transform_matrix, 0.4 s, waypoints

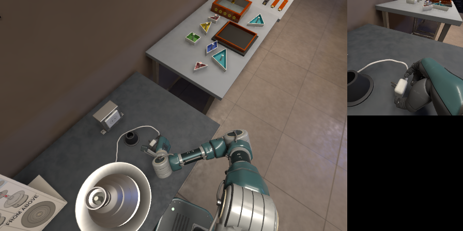R 379 -366 43, 52 -9 -85, -16 -99 0, 33, tips 15 14 124, 15 80 125, 6 43 75, -10 40 66, -21 39 60. Base. Camera 249 -122 898, 10 -46 -88, -93 -36 8
matrix: 0.841 -0.161 0.517 0.379 -0.135 -0.987 -0.087 -0.366 0.524 0.003 -0.852 0.043; gripper: 0.033; thumb: 0.015 0.014 0.124; index: 0.015 0.080 0.125; middle: 0.006 0.043 0.075; ring: -0.010 0.040 0.066; little: -0.021 0.039 0.060
base: 0.000 0.000 0.000

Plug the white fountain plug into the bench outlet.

matrix: 0.841 -0.161 0.517 0.380 -0.135 -0.987 -0.086 -0.366 0.525 0.002 -0.851 0.037; thumb: 0.015 0.013 0.124
